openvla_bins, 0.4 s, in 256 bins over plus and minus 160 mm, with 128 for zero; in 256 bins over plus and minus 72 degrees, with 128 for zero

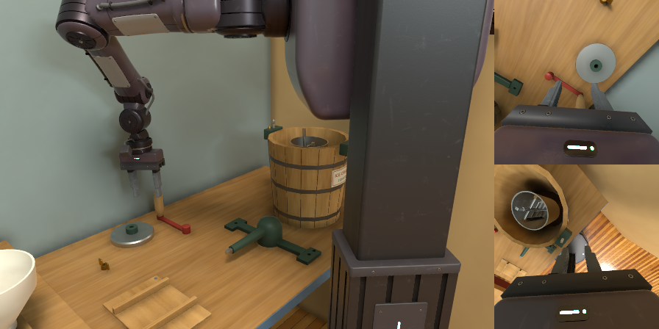R 325 -190 1053, 3 94 34, 100 -5 6, 30. L -279 78 1101, 8 95 30, -97 0 23, 56. Base. Camera 573, -2 -94 -34

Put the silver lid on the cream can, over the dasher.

128 128 128 128 128 128 70 89 149 124 130 104 125 130 128 128 128
